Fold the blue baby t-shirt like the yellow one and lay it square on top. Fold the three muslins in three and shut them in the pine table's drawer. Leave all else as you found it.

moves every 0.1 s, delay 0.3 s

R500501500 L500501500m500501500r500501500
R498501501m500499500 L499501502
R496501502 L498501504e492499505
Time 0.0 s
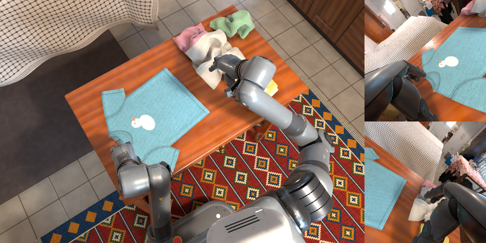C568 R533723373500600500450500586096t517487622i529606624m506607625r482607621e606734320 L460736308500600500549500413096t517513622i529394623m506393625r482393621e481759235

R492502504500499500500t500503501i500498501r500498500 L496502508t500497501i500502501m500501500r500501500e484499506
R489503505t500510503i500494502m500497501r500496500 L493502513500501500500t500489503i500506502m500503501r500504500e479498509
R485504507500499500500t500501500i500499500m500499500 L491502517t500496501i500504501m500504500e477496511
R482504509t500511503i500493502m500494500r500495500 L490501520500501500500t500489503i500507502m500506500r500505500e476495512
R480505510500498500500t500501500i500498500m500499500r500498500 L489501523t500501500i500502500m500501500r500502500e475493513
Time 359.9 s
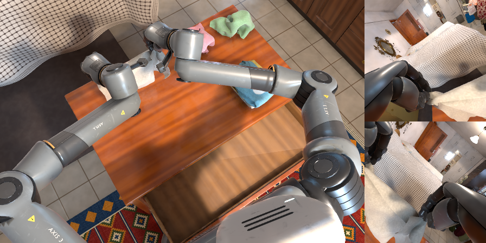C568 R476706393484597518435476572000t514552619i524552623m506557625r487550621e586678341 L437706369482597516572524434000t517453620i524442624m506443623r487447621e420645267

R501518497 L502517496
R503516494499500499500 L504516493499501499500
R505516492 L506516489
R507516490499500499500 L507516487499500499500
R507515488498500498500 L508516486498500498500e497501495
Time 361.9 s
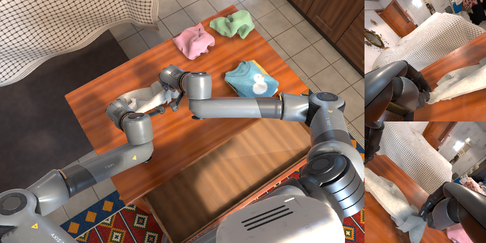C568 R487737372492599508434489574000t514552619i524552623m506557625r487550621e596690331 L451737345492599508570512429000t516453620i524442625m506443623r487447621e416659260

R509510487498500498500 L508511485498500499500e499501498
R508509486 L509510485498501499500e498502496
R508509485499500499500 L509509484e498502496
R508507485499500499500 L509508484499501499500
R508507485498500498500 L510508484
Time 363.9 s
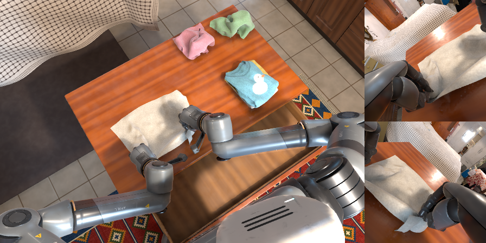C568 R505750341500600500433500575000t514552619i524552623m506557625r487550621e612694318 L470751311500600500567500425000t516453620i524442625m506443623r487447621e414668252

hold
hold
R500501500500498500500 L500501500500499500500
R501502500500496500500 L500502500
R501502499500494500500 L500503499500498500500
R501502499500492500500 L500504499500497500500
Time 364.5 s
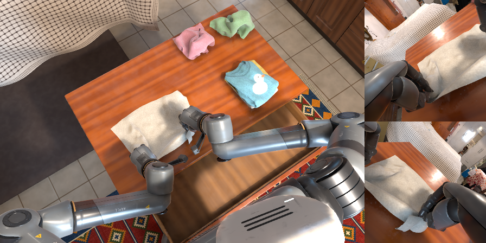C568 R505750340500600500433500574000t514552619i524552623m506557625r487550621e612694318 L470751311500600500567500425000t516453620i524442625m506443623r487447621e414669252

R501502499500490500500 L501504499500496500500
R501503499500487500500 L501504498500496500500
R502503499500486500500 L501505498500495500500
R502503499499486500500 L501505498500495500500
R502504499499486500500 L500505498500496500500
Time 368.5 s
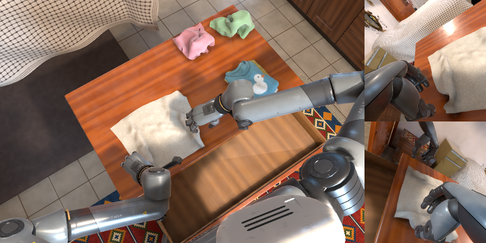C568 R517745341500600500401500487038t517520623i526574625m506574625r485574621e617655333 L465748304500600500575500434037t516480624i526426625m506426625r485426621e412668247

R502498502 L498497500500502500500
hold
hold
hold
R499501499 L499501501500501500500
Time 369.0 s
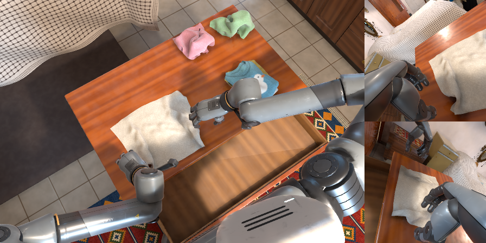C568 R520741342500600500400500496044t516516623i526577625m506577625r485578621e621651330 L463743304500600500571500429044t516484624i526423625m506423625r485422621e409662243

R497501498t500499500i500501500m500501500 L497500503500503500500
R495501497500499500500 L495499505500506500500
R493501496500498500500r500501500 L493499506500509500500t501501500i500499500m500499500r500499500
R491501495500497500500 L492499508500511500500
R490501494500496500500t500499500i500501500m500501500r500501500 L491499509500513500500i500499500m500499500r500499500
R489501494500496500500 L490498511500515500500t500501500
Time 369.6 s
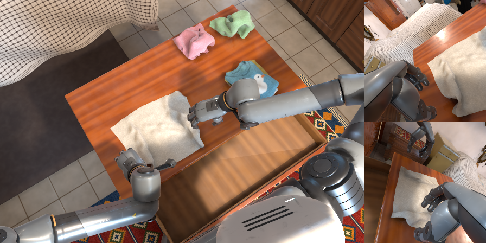C568 R518741341500600500400500495046t516516623i526578625m506578625r485578621e620652330 L462743306500600500566500424045t516484624i526423625m506423625r485422621e408660242

R488501494500497500500r500501500 L490499511500515500500i500499500m500499500r500499500
R488501493500497500500 L490499511500515500500e497484492
R488501493500496500500t500499500i500501500r500501500 L491499512500515500500t500501500i500499500r500499500e498486494
R487501493500496500500 L491499512500515500500e498486493
R487501494500497500500m500501500 L492500511500515500500i500499500m500499500e499488496
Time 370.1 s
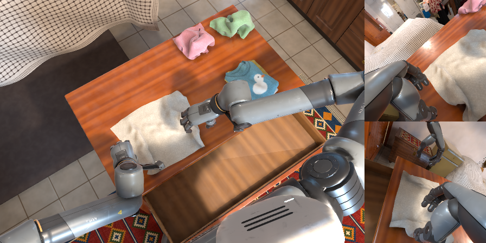C568 R512741338500600500401500489047t516515623i526579625m506579625r485579621e617655333 L457742311500600499543500410047t517485624i526422625m506421625r485421621e406654237

R487501494500497500500 L492500511501515500500
R486501493500496500500 L493500511501515500500
R486502492500496500500 L493501511500515500500
R486501493500496500500t501499500r500501500 L492500512500515500500t500501500r500499500
R486501493500496500500 L492501512500515500500
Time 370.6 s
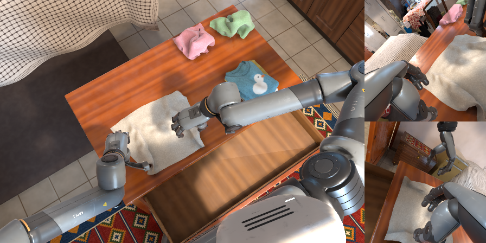C568 R505741334500600500402500482049t516514623i527579625m506580625r485579621e611659336 L453741318500600500515500401049t517486624i527420625m506420625r485421621e405648235

R486501493500496500500 L493501511500515500500
R485501493500496501500 L494501511500515500500
R484501492500496501500 L495502512500516500500
R483503492500496500500e483504507 L495503513500517500500
R481504493500496500500e479503508 L495504513500517500500
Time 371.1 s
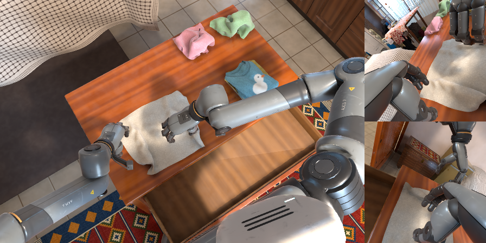C568 R497741330500600500403500474050t517514623i527579625m506580625r484580621e604663339 L449741324499600500486500401050t517486624i527420625m506420625r484420621e405644237

R480505493500496500500e480506506 L496505514500518500500
R480506493500495500500 L497506515499518500500
R479506493500495500500 L498507515499518500500
R479507493500495500500 L499508514500518500500
R479508493500496501500 L499509514500517500500
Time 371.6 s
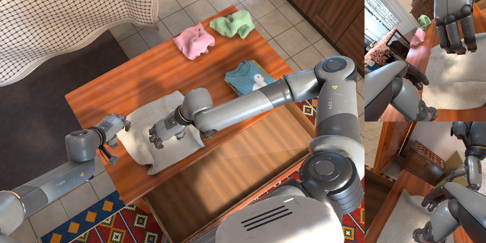C568 R487743326500600500406500466050t517514623i527579625m506580625r484580621e594666343 L446743331500600500454500411050t517486624i527420625m506420625r484420621e409638247

R480510493500496501500 L499510513500516500500
R482511494500496500500 L500511512500515500500
R483511495500496500500 L500513511500513500500e510513516
R485511496501497500500 L500514511500511500500e507517511
R487513496501497500500 L500514509500509500500e505519508
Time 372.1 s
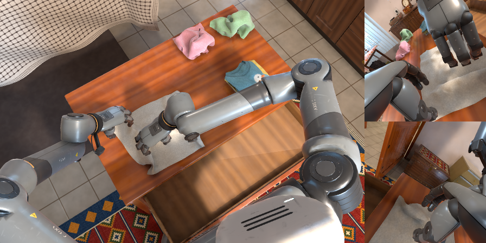C568 R475747323500600499409500458050t517514623i527579625m506580625r484580621e582671344 L445748339500600500428500431050t517486624i527420625m506420625r484420621e417636263

R490516496e491503499 L501516507500506500500e504521506
R492518497500498501500e489507497 L501519506500504500500e503522504
R494520498 L502520505500502500500e503522502
R496520499 L501520503500501500500e502521500
R498516499500500500500 L501516502500501500500e502516499
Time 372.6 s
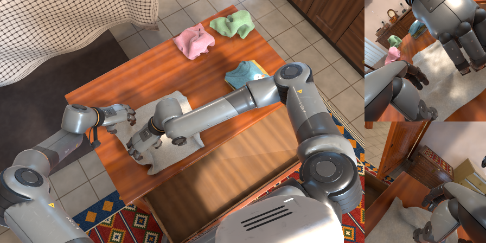C568 R468754321500600500412500453050t517514623i527579625m506580625r484580621e572675344 L446755344500600500417500445050t517486624i527420625m506420625r484420621e422647270

R498511499 L500510501e501509499
L501506500e500504499
hold
R501501500
hold
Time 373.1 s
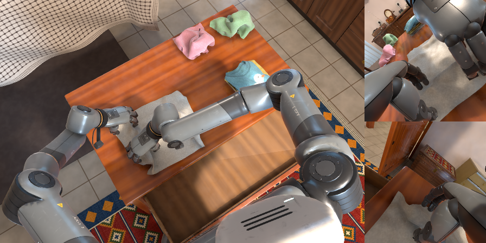C568 R466762320500600500412500452050t517514623i527579625m506580625r484580621e568680342 L446763346500600500416500446050t517486624i527420625m506420625r484420621e424657270

L499501500
hold
R500502500 L500502500
R500503500 L500503500
R500504500 L500503500
R500504500 L500503500
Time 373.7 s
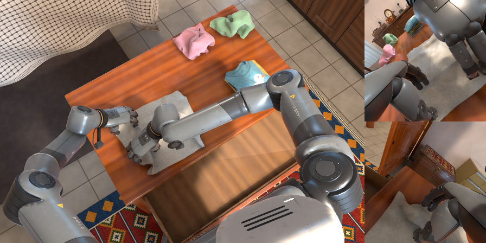C568 R466762320500600500412500452050t517514623i527579625m506580625r484580621e568680342 L446763346500600500416500446050t517486624i527420625m506420625r484420621e424658270

R500504500 L500504500
R500504500 L500504500
R500504499 L500504500
R500504499
R500504500 L500503500
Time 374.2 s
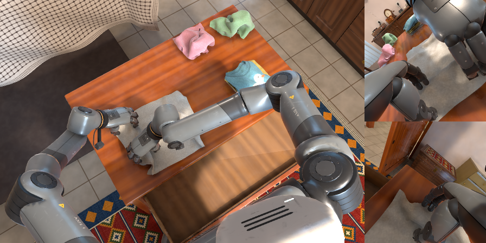C568 R466764320500600500412500452050t517514623i527579625m506580625r484580621e568680341 L446765346500600500416500446050t517486624i527420625m506420625r484420621e424659270

R500504500 L500504500
R500504500 L500504500
R500504500 L500504500
R500505501t500503500i500499500m500499500r500495500 L500505500t500495500i500502500m500501500r500505500
R501505501t500511499i500495500m500497500r501494500 Lt501485498i499507499m500504499r501506500
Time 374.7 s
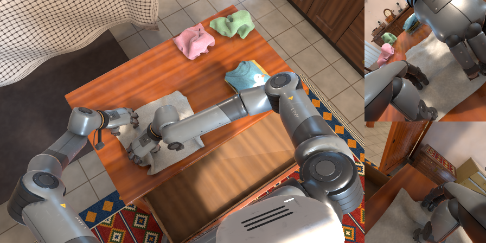C568 R466765320500600500412500452050t517514623i527579625m506580625r484580621e568681341 L446766346500600500416500446050t517486624i527420625m506420625r484420621e424660270

Rt501520497i499490499m500495499 L499504500t501476496i499513499m500507499
Rt501522496i499488498m500493499r500496500 Lt502477495i499513498m500508499r500504500
Rt502521494i499486497m500491498r500495500 L499504500t501483496i499512498m500508499r501506500
R502504502t501509498i499492499m500493499r501494500 L499504499t500496500i500506500m500506500r501507500
Rt500499501i500497500m500496500r501494500 Lt499503502i500501500r501507500
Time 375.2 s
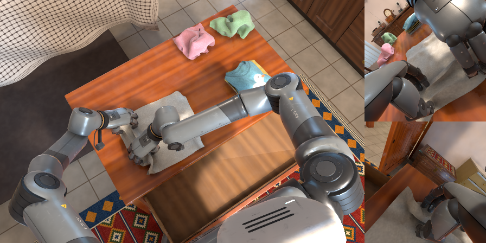C568 R466765320499600500412499452031t517527622i526573624m506576624r485575621e568682341 L446766346500600500416500446025t518469621i526429624m506425624r485425621e425661270

R501503501t499493503i500501501m500499501r501494500 Lt499507503i500499501m500502501r501506500
R500504501t499492503i500502501 Lt499506502r500505500
Rt499485503i501508502m500504502r500505500 Lt500506502i500498501
Rt499483503i501514503m500509502r499510500 L500505499m500501501r500502500
R500502500500500500500t499482502i501515502m500510502 L499502501500500500500r500502500
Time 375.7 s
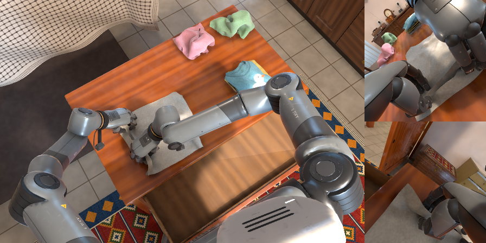C568 R467766320499600500412500452014t518536621i525563622m506568623r486566621e568682341 L446766346500600500416500446012t517464621i525437623m506433623r486435621e424661270

Rt499485501i501513501m500509501 Li500499501
Rt500490500i501509500
Rt500494500 Li500501500r500501500
Ri500502500 Lm500501500
R500503501t500500501i500499501m500501501 L500503500
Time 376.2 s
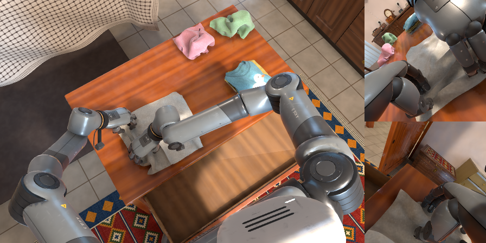C568 R466765320499600500412499452046t517515623i526579625m506577625r485575621e568682341 L446766346500600500416500446016t518467622i525435624m506434624r486439621e424661270

Rt500502501i500498501m500500501
R500504501t500503500i500497500 Lt500496499i500503499m500502499
Rt500504500i500496500m500499500 Lt500489497i499507499m500503499
Rt500505500i500496500m500498500 L500504500t501486496i499508498m500504499
Ri500496500 Lr500501500
Rt501504500m500498500 L499504500t500497500i500502500m500502500r500502500
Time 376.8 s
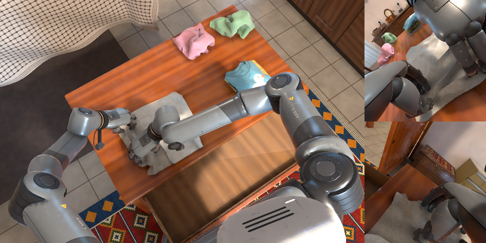C568 R466765320499600500412499452049t516513624i526579625m506578625r485575621e568682341 L446766346500600500416500446013t518466622i525437623m506436624r486440621e424661270

Rt501504499i500497499 Lt499504502i500499501r500503500
Rt501504499i500497499 Lt499506502i500498501m500500501
Lt499506502i500498501r500502500
Rt500502500i500499500m500499500 Lt500505502i500497501
R501505501t500501500i500501500 Lt500505502r500501500
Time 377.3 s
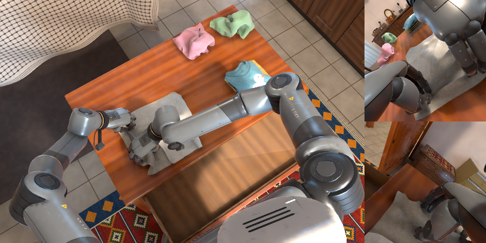C568 R466765320499600500412499452041t517518624i526575625m506576625r485575621e568682341 L446766346500600500416501446000t518458620i524443623m506440623r486442621e424662270

Lm500499501
Lr500501500
Lt500505501i500498501
Rt500499500i500501501
hold
L500504500i500498501
Ri500502500
L499504500
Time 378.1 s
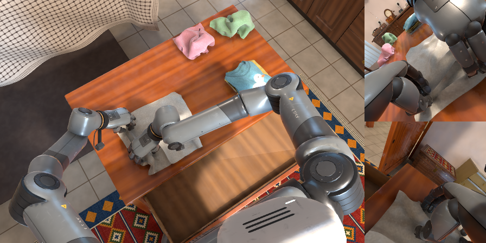C568 R466765320499600500412499452039t517520623i526574625m506575625r485575621e568682341 L446766346500600500416500446006t517463622i525441623m506440624r487444621e424661270

hold
Rt500499500i500502500
Ri500502500
Rt500498500
Rt500498501m500500499
hold
hold
Rm500501501
Rt500497501
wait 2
R501505501i500499500
